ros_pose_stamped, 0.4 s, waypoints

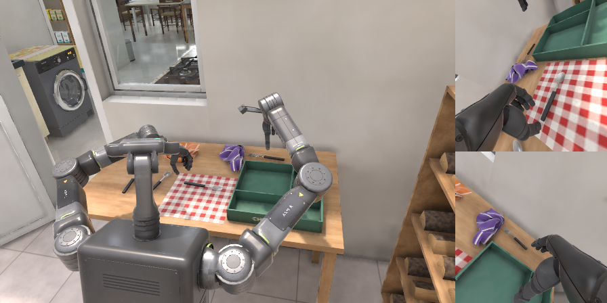R 701 -250 971, 0 0 -100, 100 0 0, 96, tips 15 -12 123, 21 106 124, 4 106 125, -13 107 122, -28 104 102. L 626 106 847, 0 0 -100, -74 67 0, 34, tips 15 -22 125, 21 -71 125, 4 -71 125, -13 -72 121, -28 -74 109. Base. Camera -382 -347 1605, 82 21 -53, 20 -98 -6
right_pose: {position: {x: 0.7010, y: -0.2496, z: 0.9709}, orientation: {x: 0.708, y: 0.706, z: -0.001, w: 0.000}}
right_gripper: {position: 0.0960}
right_thumb: {thumb_x: 0.0150, thumb_y: -0.0121, thumb_z: 0.1231}
right_index: {index_x: 0.0211, index_y: 0.1057, index_z: 0.1242}
right_middle: {middle_x: 0.0040, middle_y: 0.1064, middle_z: 0.1253}
right_ring: {ring_x: -0.0125, ring_y: 0.1068, ring_z: 0.1216}
right_little: {little_x: -0.0281, little_y: 0.1044, little_z: 0.1022}
left_pose: {position: {x: 0.6258, y: 0.1060, z: 0.8474}, orientation: {x: -0.406, y: 0.914, z: 0.001, w: 0.001}}
left_gripper: {position: 0.0343}
left_thumb: {thumb_x: 0.0148, thumb_y: -0.0220, thumb_z: 0.1246}
left_index: {index_x: 0.0210, index_y: -0.0714, index_z: 0.1253}
left_middle: {middle_x: 0.0037, middle_y: -0.0712, middle_z: 0.1248}
left_ring: {ring_x: -0.0126, ring_y: -0.0722, ring_z: 0.1214}
left_little: {little_x: -0.0277, little_y: -0.0739, little_z: 0.1092}
base: {forward: 0.0000, left: 0.0000, turn_left: 0.000}

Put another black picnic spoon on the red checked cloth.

right_pose: {position: {x: 0.7010, y: -0.2495, z: 0.9712}, orientation: {x: 0.708, y: 0.706, z: -0.001, w: 0.001}}
right_thumb: {thumb_x: 0.0149, thumb_y: -0.0120, thumb_z: 0.1231}
right_index: {index_x: 0.0211, index_y: 0.1056, index_z: 0.1242}
right_middle: {middle_x: 0.0039, middle_y: 0.1063, middle_z: 0.1253}
right_ring: {ring_x: -0.0126, ring_y: 0.1067, ring_z: 0.1216}
right_little: {little_x: -0.0282, little_y: 0.1043, little_z: 0.1022}
left_pose: {position: {x: 0.6206, y: 0.1679, z: 0.8500}, orientation: {x: -0.169, y: 0.986, z: 0.000, w: 0.000}}
left_gripper: {position: 0.0339}
left_thumb: {thumb_x: 0.0149, thumb_y: -0.0219, thumb_z: 0.1240}
left_index: {index_x: 0.0210, index_y: -0.0721, index_z: 0.1251}
left_middle: {middle_x: 0.0037, middle_y: -0.0706, middle_z: 0.1248}
left_ring: {ring_x: -0.0126, ring_y: -0.0715, ring_z: 0.1213}
left_little: {little_x: -0.0276, little_y: -0.0742, little_z: 0.1092}
